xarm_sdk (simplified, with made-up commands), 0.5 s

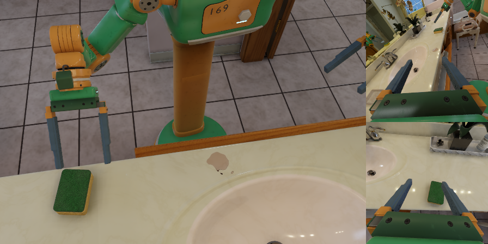R 356 -383 993, 78 -13 -62, -17 -99 -1, 80. L 339 195 1028, 27 -92 -29, -94 -19 -27, 80. Camera 652 -283 1551, -49 17 -85, 29 96 2
right.set_servo_cartesian([356.5, -382.9, 993.1, -179.2, -51.8, -10.5])
right.set_gripper_position(850)
left.set_servo_cartesian([339.0, 195.3, 1028.2, -137.3, -66.7, -118.8])
left.set_gripper_position(850)

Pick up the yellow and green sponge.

right.set_servo_cartesian([330.7, -410.0, 932.2, -179.8, -47.0, -18.7])
left.set_servo_cartesian([338.8, 195.3, 1028.1, -137.1, -66.7, -118.9])
